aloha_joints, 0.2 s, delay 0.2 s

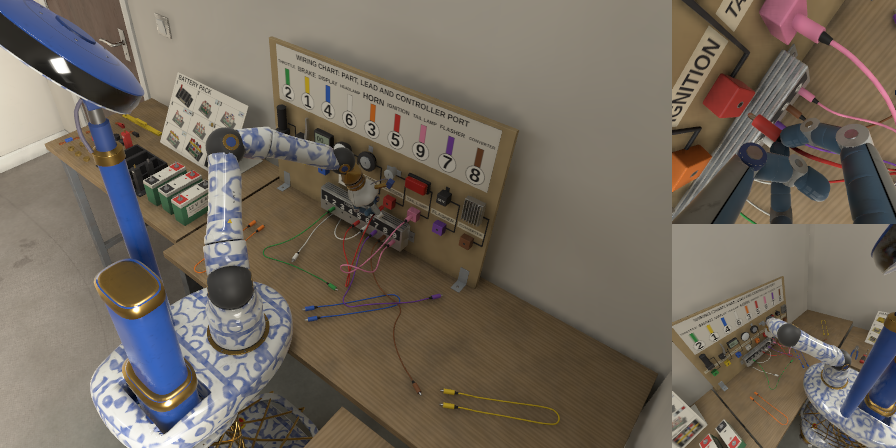R joints -55 47 -71 105 -126 -38 -42, 610 -11 172, 42 -22 -88, -91 -14 -40, 14, tips 0 28 102, 8 1 134, -9 0 134. Torso joints 525. Base. Camera -415 -755 1236, 56 50 -66, 67 -74 1
[-0.954, 0.826, -1.235, 1.830, -2.196, -0.666, -0.728, 0.10, 0.000, 0.028, 0.102, 0.008, 0.001, 0.134, -0.009, 0.000, 0.134, 0.525, 0.000, 0.000, 0.000]

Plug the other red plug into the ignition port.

[-0.905, 0.901, -1.253, 1.696, -2.256, -0.816, -0.618, 0.00, 0.000, 0.028, 0.102, -0.004, 0.000, 0.126, 0.004, -0.001, 0.126, 0.525, 0.000, 0.000, 0.000]
